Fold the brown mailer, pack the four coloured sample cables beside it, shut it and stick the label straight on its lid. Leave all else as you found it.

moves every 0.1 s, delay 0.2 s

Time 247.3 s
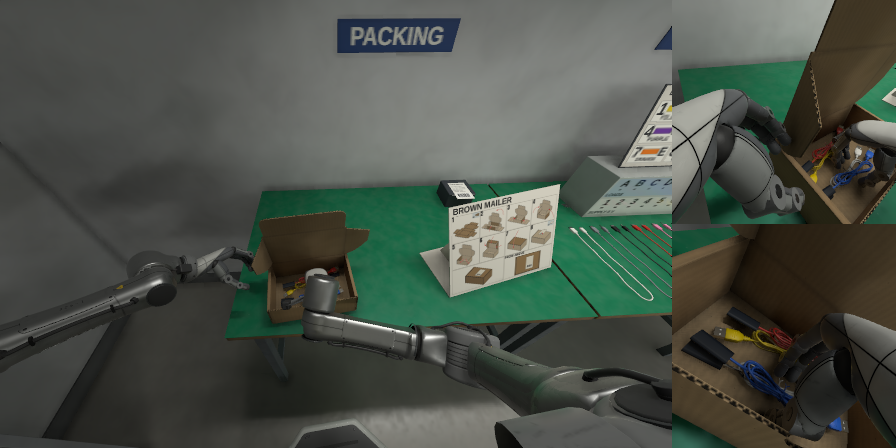C545 R481680348500600499483501599038t514521634i525573635m507577635r488575631e568638291 L439650346566574488481500402049t513481634i524415635m507417635r488417631e354588258 E492545

Rt502520496 L533493517500492501500
Rt501519497m500498500 L529492522500493501500i501499501
Rt501517497 L526491525501493502500
Rt501516497 L519494519i500498500
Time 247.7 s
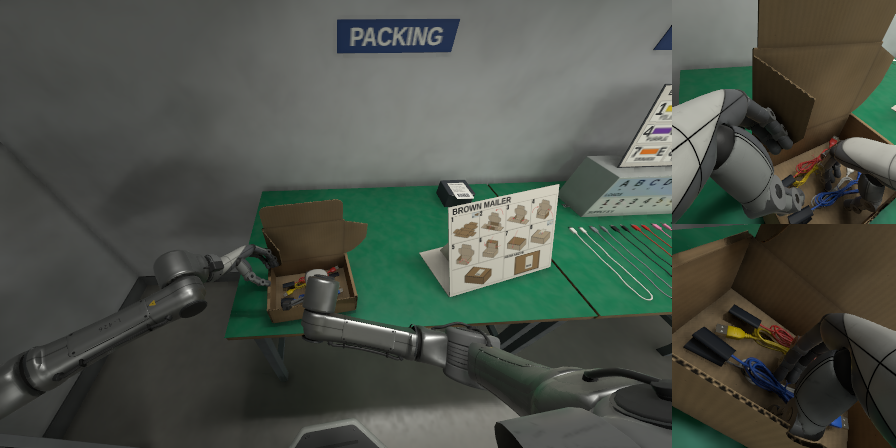C545 R481680348500600499483501598029t515525633i524566633m506575634r488575631e568638291 L453648351566575495492500400046t513481634i524421635m506417635r488417631e362606257 E492545

Rt501515497i500501500 L510497510i500498500
Rt501514498i500502501 L503499503500500500500
Rt501512498 Lm501498500
Rt501512498i501502501 L501499502500500500500
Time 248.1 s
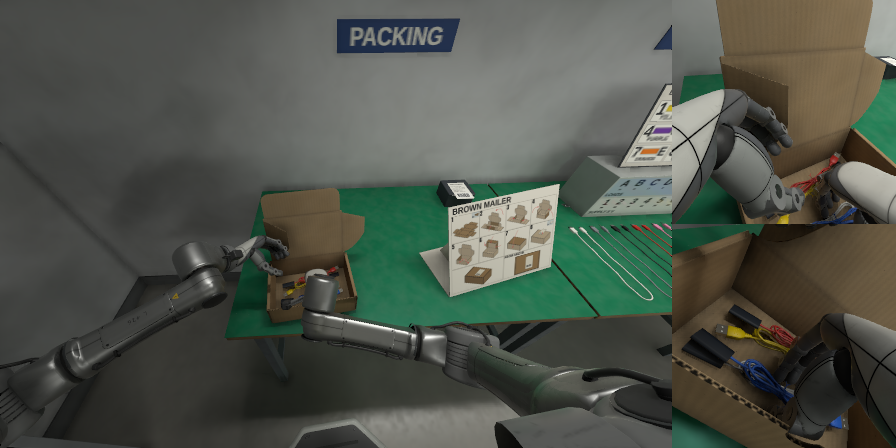C545 R481680348500600498483502598029t514525633i524566633m506574634r488575631e568638291 L459646356565576499498500400047t513481634i525418635m506418635r488417631e370612263 E492545

Rt501511499i501502501m500501501 L503499504m501497500
Rt501510499 L508497510500500501500
Rt501509499i500503501 L512496514500499501500
Rt501508500 L513495516
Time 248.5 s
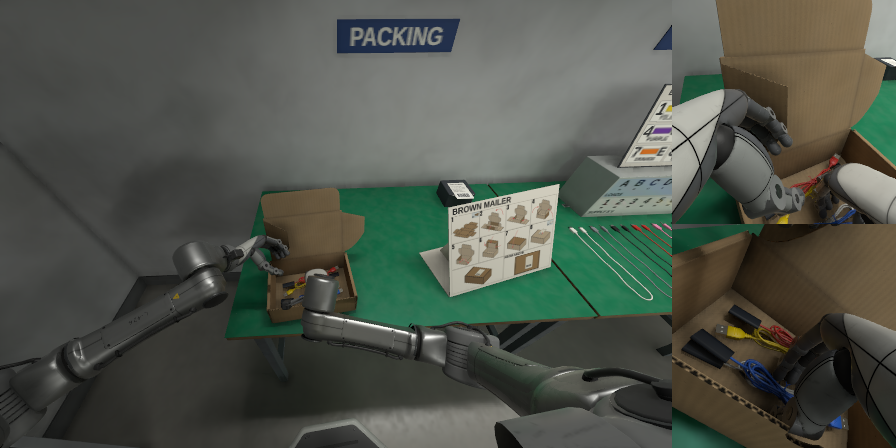C545 R481680348500600499483501598030t514525634i524568634m506574634r488575631e568638291 L459646357565576499498500400048t513481634i525417635m507417635r488417631e370613263 E492545

Rt501507500i500504501 L510496513m500498500
Rt500506500m500502501 L506498507
Ri500504501 L502500503500500500500
Rt500505500
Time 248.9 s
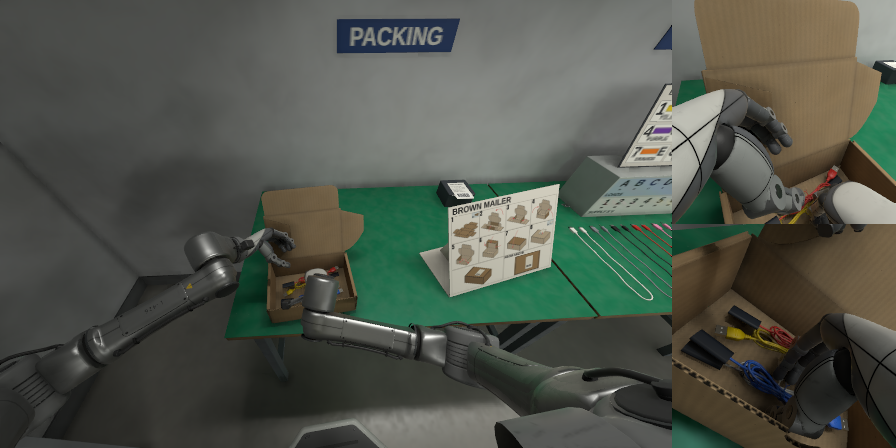C545 R481680348500600498483502598031t514524634i524569634m506574634r488575631e568638291 L464644362564576500499500400048t513481634i525417635m507417635r488417631e374614268 E492545

Rt500504500i501504501
Ri501504501m500502501
hold
Rt500503500i500504501
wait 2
L497501497
Rt500504500 L490505489499502500500
L483508481499503500500m499499500
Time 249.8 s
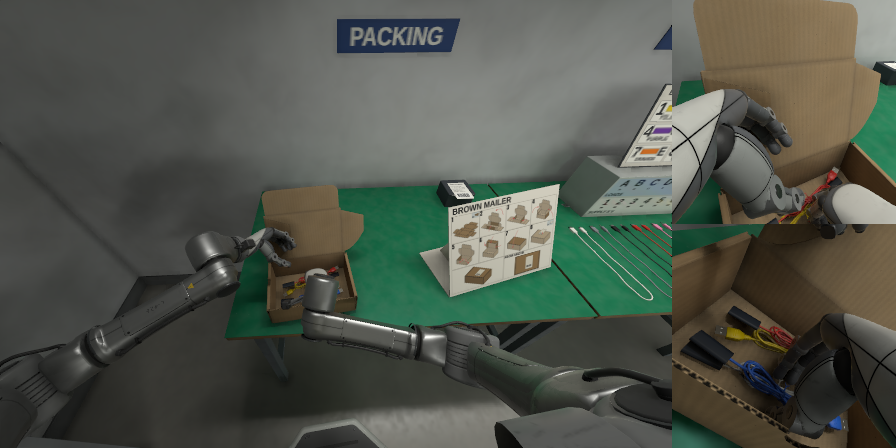C545 R481680348500600499483501598032t514524634i524570635m506574635r488575631e568638291 L464644362565576500500501400048t513481634i525417635m507417635r488417631e375615268 E492545

L479509478500504499500
L478508478500505499500
L478508479499506499500
L477507482499506498500
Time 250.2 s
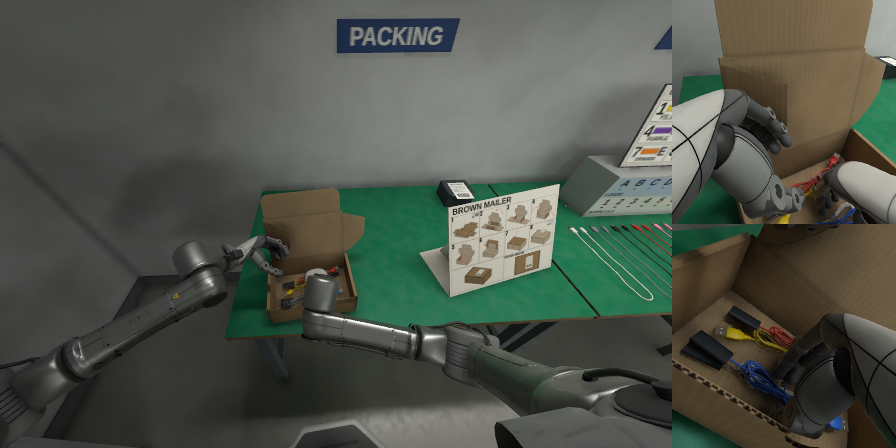C545 R481680348500600499483501598032t514524634i524570635m506574635r488575631e568638291 L458646355565576498496501400049t513481634i525417635m506416635r488417631e369612261 E492545

L474504486499507498500m500501500
L471502490499507499500
L469500495499505499500e478457502
L473500497500503499500e484464502
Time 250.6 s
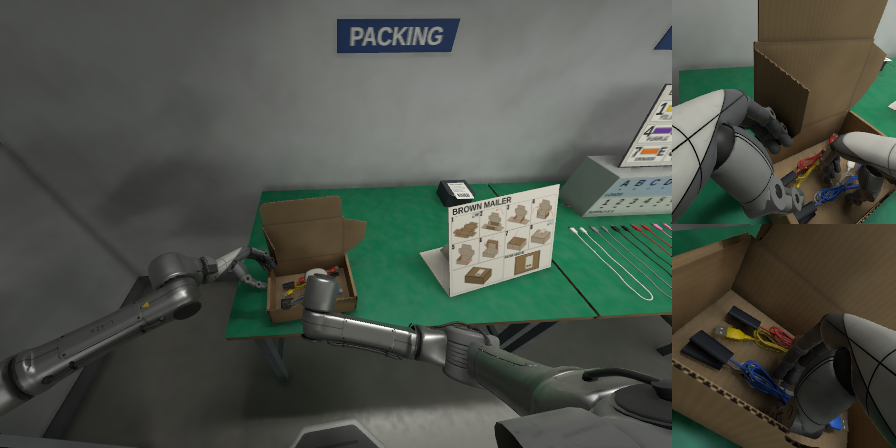C545 R481680348500600499483501598032t514524634i524570635m506574635r488575631e568638291 L448649347566575492487501401049t513481634i525417635m506416635r488417631e359602255 E492545

L485499499
hold
L501500500
hold
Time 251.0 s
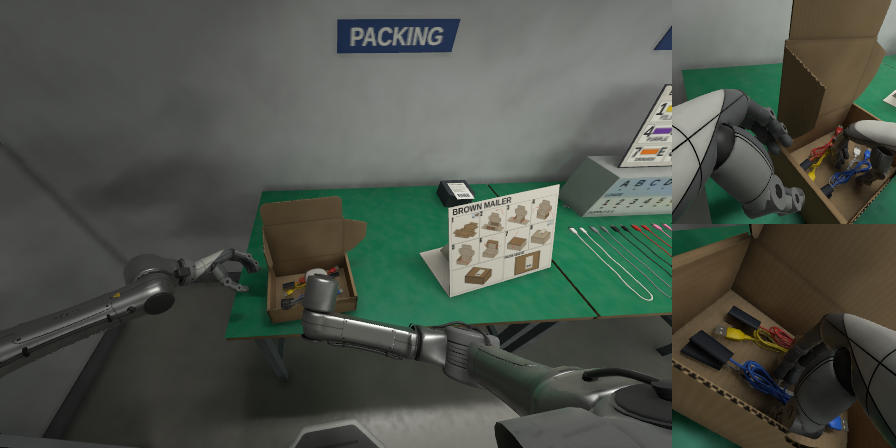C545 R481680348500600499483501598032t514524634i524570635m506574635r488575631e568638291 L437649345567574489482501402048t513481634i525417635m506417635r488417631e353588255 E492545

hold
R503512500
L501501500
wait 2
L501500501
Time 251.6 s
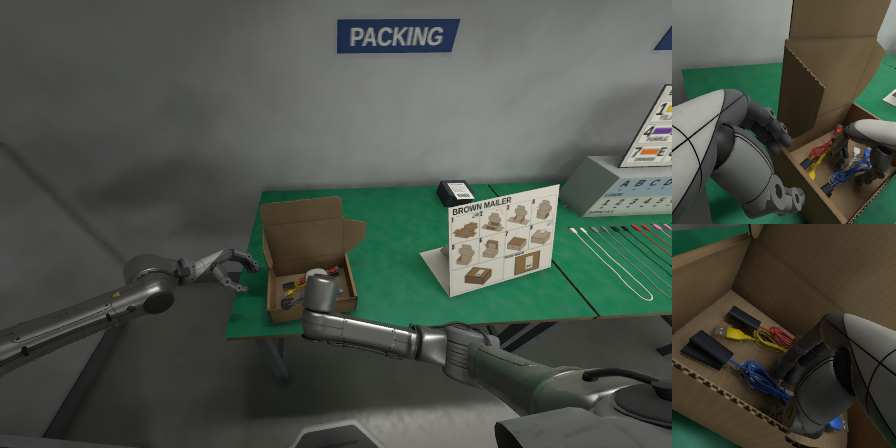C545 R481680348500600499483501598032t514524634i524570635m506574635r488575631e568638291 L437649345566574489482501402048t513481634i525417635m506417635r488417631e353588255 E492545

hold
R503511500 L502500499499500501500t500499500i500501500m500501500r500501500
R503503500 L505498486500501508500t501496500i500505500m500504500r500504500
R503492500 L510494469503501517500t501495500m500505500r500505500
R504476499502499500500e504496507 L517491463504499521500i500505500m500505500r500504500
R504461495502497500500t500500499i500502500m500499500e506493511 L525490465504497522500t501496500i500504500m500505500r500504500
